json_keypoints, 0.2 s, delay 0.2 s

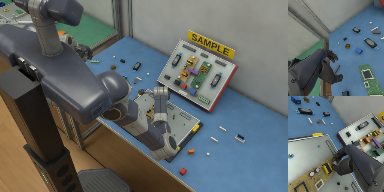R 508 -101 856, 1 -1 -100, 86 51 1, 5, tips 14 35 124, 24 55 125, 6 56 125, -10 43 56, -22 42 51. L 418 398 953, 0 0 -100, -98 -21 0, 52, tips 15 -13 124, 24 -80 125, 6 -80 125, -10 -40 66, -21 -39 60. Base. Camera -307 -677 1978, 52 44 -73, 65 -76 1
{"right": {"points": [506.9, -100.1, 975.8, 497.3, -107.2, 855.7, 519.3, -94.3, 855.9], "thumb": [14.5, 35.0, 123.9], "index": [23.7, 54.8, 124.8], "middle": [6.1, 56.2, 124.7], "ring": [-10.1, 42.7, 55.6], "little": [-21.8, 41.5, 51.0]}, "left": {"points": [417.7, 398.2, 1073.2, 382.7, 390.7, 953.1, 453.2, 405.6, 953.2], "thumb": [15.0, -12.9, 124.2], "index": [23.7, -79.8, 125.4], "middle": [5.8, -80.1, 125.3], "ring": [-9.9, -40.3, 66.3], "little": [-20.9, -38.9, 59.8]}, "base": [0.0, 0.0, 0.000]}

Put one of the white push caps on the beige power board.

{"right": {"points": [506.9, -100.0, 975.7, 493.7, -109.2, 855.6, 522.7, -92.2, 855.8], "thumb": [14.3, 30.3, 124.8], "index": [24.0, 59.2, 125.0], "middle": [6.1, 60.8, 125.0], "ring": [-10.6, 42.3, 55.8], "little": [-21.1, 40.8, 51.8]}, "left": {"points": [417.8, 398.2, 1073.2, 382.7, 390.8, 953.1, 453.3, 405.7, 953.3], "thumb": [15.2, -12.5, 124.4], "index": [23.8, -80.0, 125.4], "middle": [5.8, -80.3, 125.4], "ring": [-10.0, -40.8, 66.0], "little": [-20.6, -38.9, 59.8]}, "base": [-0.2, 0.0, 0.000]}
